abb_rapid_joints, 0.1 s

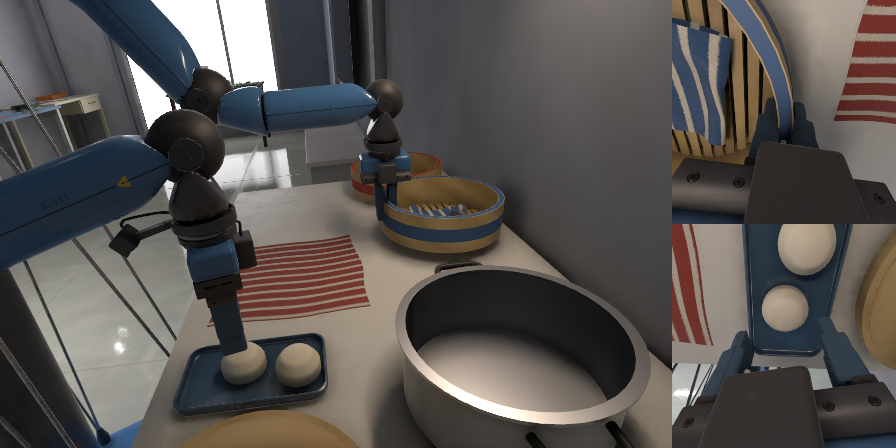R joints -18 -10 114 0 -105 0, 356 -124 83, 0 0 -100, 32 -95 0, 68. L joints 1 27 63 0 -91 -90, 595 226 62, -1 0 -100, -100 -2 1, 14. Torso joints 713. Base. Camera 512 -518 390, -3 91 -42, 100 -1 -9
T_ROB_R: MoveAbsJ [-18.4,-10.0,114.5,-0.1,-104.6,-0.1], vmax, fine, tool0;
T_ROB_R: g_MoveTo 68.2;
T_ROB_L: MoveAbsJ [1.2,27.2,63.1,0.2,-91.0,-90.0], vmax, fine, tool0;
T_ROB_L: g_MoveTo 14.0;
Set_torso [712.7];
Set_base [0.0,0.0,0.0];

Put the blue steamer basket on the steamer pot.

T_ROB_R: MoveAbsJ [-18.4,-10.1,114.7,-0.1,-104.6,-0.1], vmax, fine, tool0;
T_ROB_L: MoveAbsJ [-1.3,26.2,71.5,-0.2,-97.7,-89.7], vmax, fine, tool0;
T_ROB_L: g_MoveTo 0.0;
Set_base [0.1,0.0,0.0];
